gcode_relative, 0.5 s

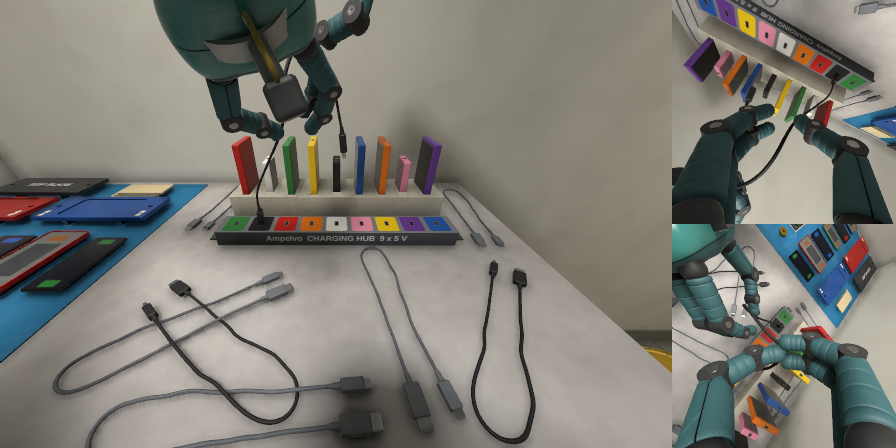R 515 35 292, 0 57 -82, 64 63 44, 0, tips 0 -7 130, 12 3 130, -12 4 130. L 466 49 217, 75 -7 -66, -21 92 -33, 20, tips 0 19 145, 12 -18 147, -12 -18 147. Base. Head 0 33. Camera 197 0 259, 84 0 -54, 0 -100 0

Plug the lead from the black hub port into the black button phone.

T2 G91 G1 X3.5 Y-6.6 Z16.6 A-0.7 B2.5 C1.1 S20.6
